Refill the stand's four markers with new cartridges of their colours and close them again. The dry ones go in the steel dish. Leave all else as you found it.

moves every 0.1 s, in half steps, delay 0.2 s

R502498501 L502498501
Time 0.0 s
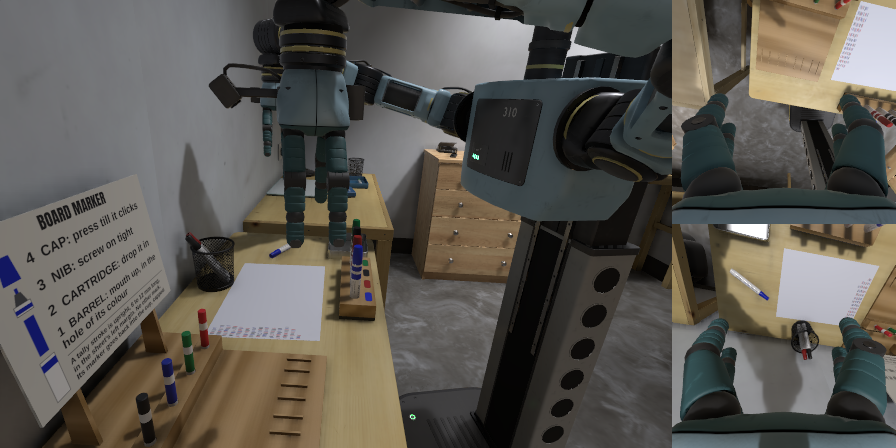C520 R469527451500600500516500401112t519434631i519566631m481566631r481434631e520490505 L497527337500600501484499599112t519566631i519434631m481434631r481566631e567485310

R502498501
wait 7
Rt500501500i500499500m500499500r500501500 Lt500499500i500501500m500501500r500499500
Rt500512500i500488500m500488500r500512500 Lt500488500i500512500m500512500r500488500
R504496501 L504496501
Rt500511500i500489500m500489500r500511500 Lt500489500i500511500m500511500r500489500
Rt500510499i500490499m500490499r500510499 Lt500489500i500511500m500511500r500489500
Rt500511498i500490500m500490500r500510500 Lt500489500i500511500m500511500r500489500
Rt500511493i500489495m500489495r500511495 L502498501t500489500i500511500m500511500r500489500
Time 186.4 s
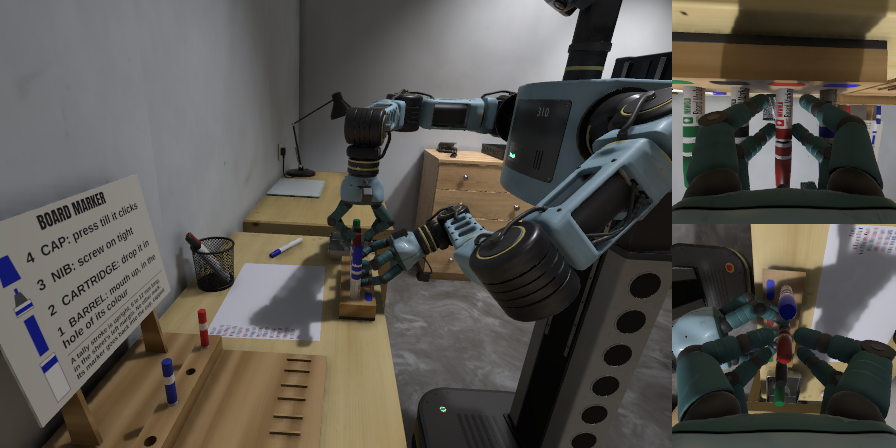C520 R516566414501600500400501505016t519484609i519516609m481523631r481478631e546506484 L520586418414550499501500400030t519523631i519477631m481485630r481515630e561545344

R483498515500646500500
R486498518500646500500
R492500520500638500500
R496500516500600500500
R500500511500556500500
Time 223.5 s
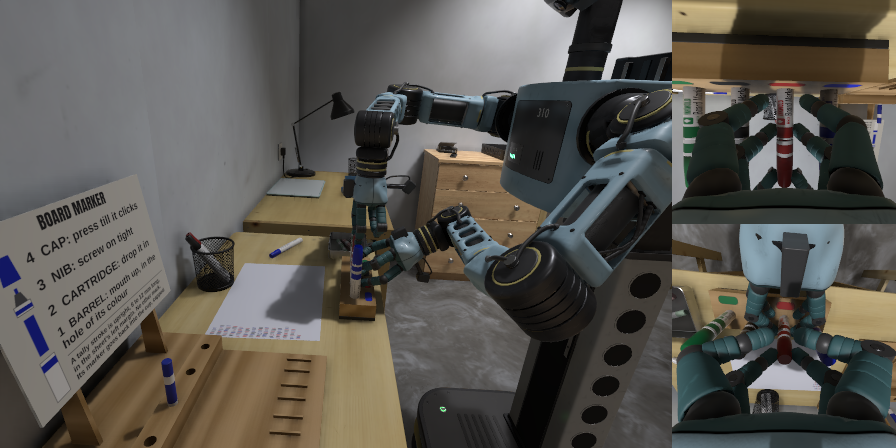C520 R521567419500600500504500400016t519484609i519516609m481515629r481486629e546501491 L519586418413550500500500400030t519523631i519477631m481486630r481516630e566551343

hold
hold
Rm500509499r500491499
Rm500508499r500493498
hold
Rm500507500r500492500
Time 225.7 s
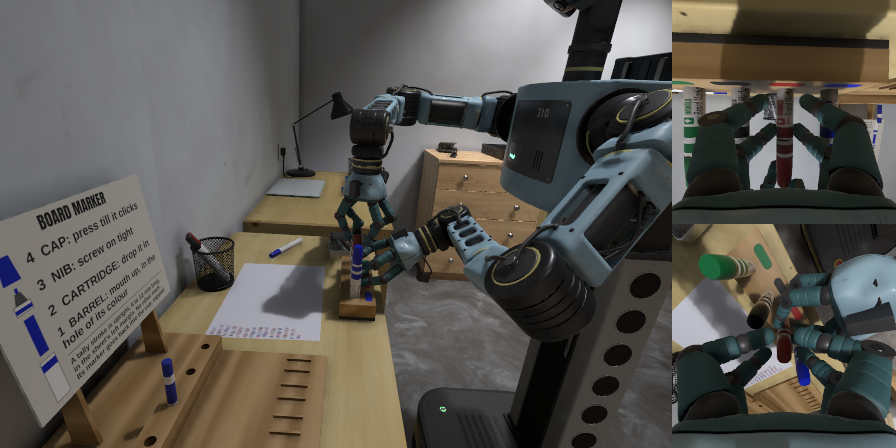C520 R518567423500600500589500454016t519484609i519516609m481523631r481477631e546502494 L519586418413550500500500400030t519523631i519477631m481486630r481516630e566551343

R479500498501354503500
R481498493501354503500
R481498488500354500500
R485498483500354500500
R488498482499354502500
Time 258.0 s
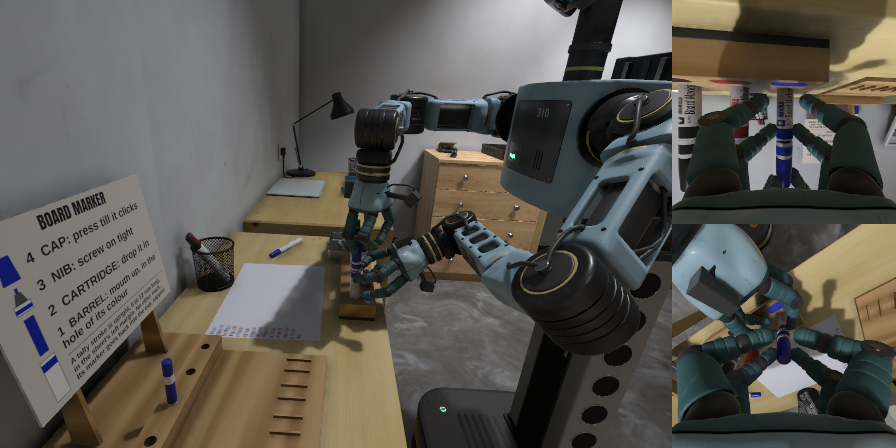C520 R520566403500600500449500414016t519484609i519516609m481514629r481486630e547506475 L519586406414550494507500400030t519523631i519477631m481486629r481516630e570548334

Rm500509499r500491499
Rm500507498r500493498
hold
Rm500508500r500492500
Rm500504502r500496502
Rm500501503r500498503
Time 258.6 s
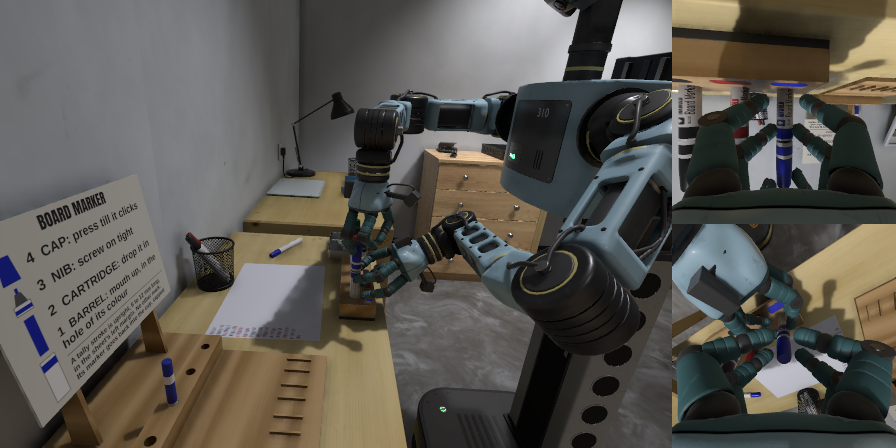C520 R520566403500600500449500414016t519484609i519516609m481522628r481478628e547506475 L519586406414550494507500400030t519523631i519477631m481486629r481516630e570548334

Rr500501502
hold
Rm500499501
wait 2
R498498495500546500500
R493498491500592500500
R486498488500630500500
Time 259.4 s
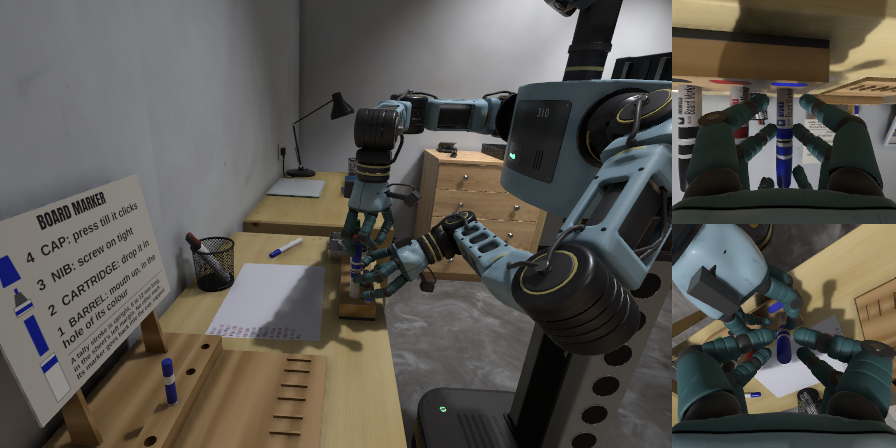C520 R520566403500600500449500414016t519484609i519516609m481523631r481477631e547506475 L519586406414550494507500400030t519523631i519477631m481486629r481516630e570548334

R482498491500644500500
R479498494500646500500
R478500500500648500500
R479500504499646502500
R479500509499646502500
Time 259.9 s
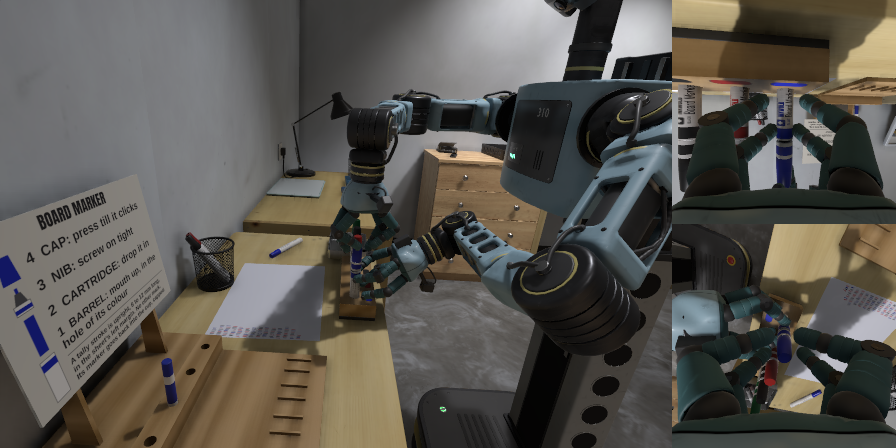C520 R517566401500600501403500477016t519484609i519516609m481523631r481477631e548506471 L519586406414550494507500400030t519523631i519477631m481486629r481516630e570548334

R482498512499646502500
R484498517499648502500
R487498521499648502500
R491498522499640502500
R497498518500600500500
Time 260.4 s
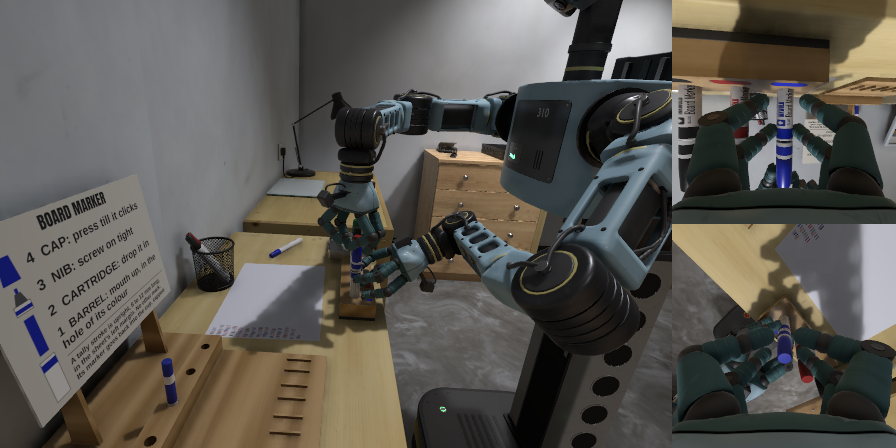C520 R512566403500600500439500579016t519484609i519516609m481523631r481477631e548506471 L519586406414550494507500400030t519523631i519477631m481486629r481516630e570548334

R500498511500556500500
hold
hold
hold
hold
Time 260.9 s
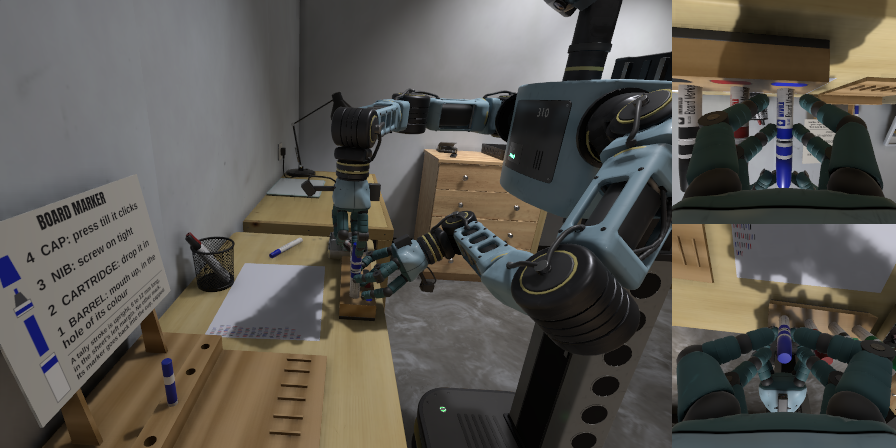C520 R511566405500600500490500599016t519484609i519516609m481523631r481477631e547506473 L519586406414550494507500400030t519523631i519477631m481486629r481516630e570548334

Rm500490500r500508501
Rm500484495r500516495
Rm500484495r500516495
Rm500485494r500516494
Rm500485493r500515493
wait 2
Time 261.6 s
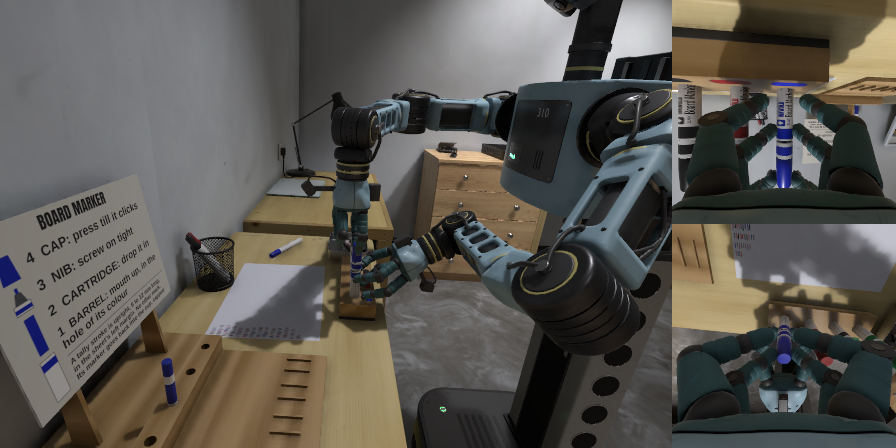C520 R511566405500600500490500599016t519484609i519516609m481514630r481486629e547506472 L519586406414550494507500400030t519523631i519477631m481486629r481516630e570548334

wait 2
R505498493500454500500
R508498486500408500500
R512498481500370500500
R516498483500356500500
R519498486500352500500
R523498490498352499500
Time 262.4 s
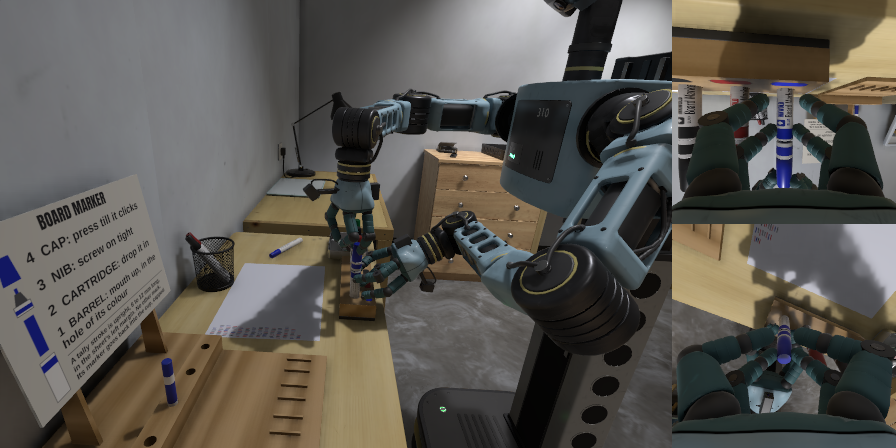C520 R511566403500600500453500588016t519484609i519516609m481514630r481486629e548506471 L519586406414550494507500400030t519523631i519477631m481486629r481516630e570548334

R526498493498352499500
R527498498498354499500
R526496504500352500500
R524494510500352500500
R523492513500352500500
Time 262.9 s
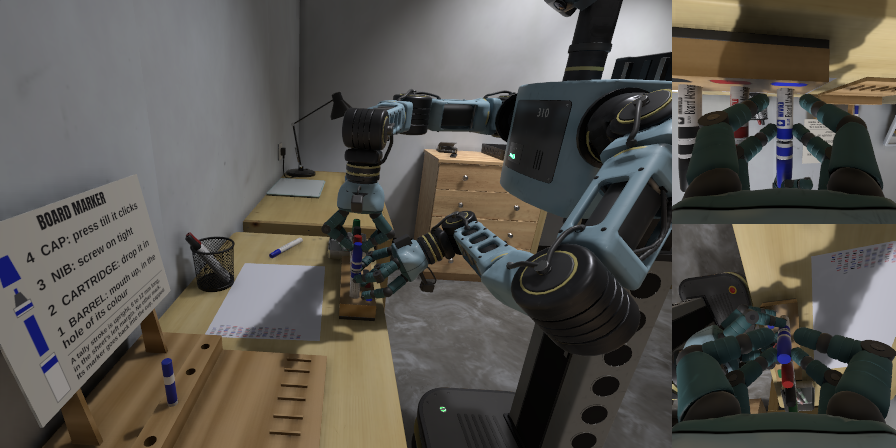C520 R516566401500600500400500493016t519484609i519516609m481514630r481486629e547506471 L519586406414550494507500400030t519523631i519477631m481486629r481516630e570548334

R519492516500360500500
R514494514500400500500
R508496507500444500500
hold
hold
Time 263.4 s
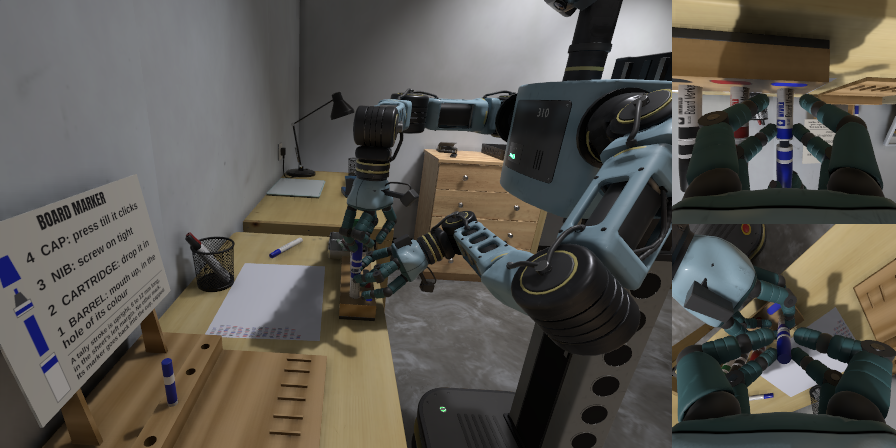C520 R520565403500600500445500416016t519484609i519516609m481514630r481486629e547506475 L519586406414550494507500400030t519523631i519477631m481486629r481516630e570548334

hold
hold
R503498503 Lm500495500r500505500
Lm500492499r500509500
Lm500494498r500508499
